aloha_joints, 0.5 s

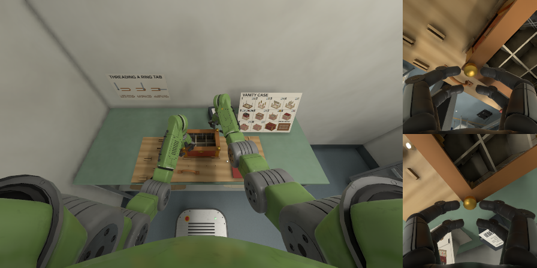R joints -9 37 11 46 141 111 97, 647 -117 136, 6 -4 -100, 55 83 0, 31, tips 19 -23 131, 18 23 131, -18 19 129, -18 -19 129. L joints -12 1 28 79 127 143 -97, 477 99 133, -6 -4 -100, 59 -81 0, 31, tips 18 24 131, 18 -23 131, -18 -18 130, -18 19 130. Torso joints 838. Base. Head 0 56. Camera 106 0 873, 56 0 -83, 0 -100 0
[-0.212, 0.022, 0.485, 1.372, 2.218, 2.494, -1.685, 0.25, 0.018, 0.024, 0.131, 0.018, -0.023, 0.131, -0.018, -0.018, 0.130, -0.018, 0.019, 0.130, -0.163, 0.645, 0.186, 0.808, 2.469, 1.930, 1.691, 0.24, 0.019, -0.023, 0.131, 0.018, 0.023, 0.131, -0.018, 0.019, 0.129, -0.018, -0.019, 0.129, 0.838, 0.000, 0.000, 0.000, 0.001, 0.978]

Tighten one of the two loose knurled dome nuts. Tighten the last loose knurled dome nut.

[-0.209, 0.112, 0.305, 1.493, 2.294, 2.415, -0.529, 0.23, 0.018, 0.023, 0.131, 0.018, -0.023, 0.131, -0.018, -0.022, 0.131, -0.018, 0.021, 0.130, -0.165, 0.623, 0.253, 0.749, 2.555, 1.893, 0.648, 0.22, 0.019, -0.022, 0.131, 0.018, 0.022, 0.130, -0.018, 0.021, 0.130, -0.018, -0.022, 0.130, 0.839, 0.000, 0.000, 0.000, 0.003, 0.978]
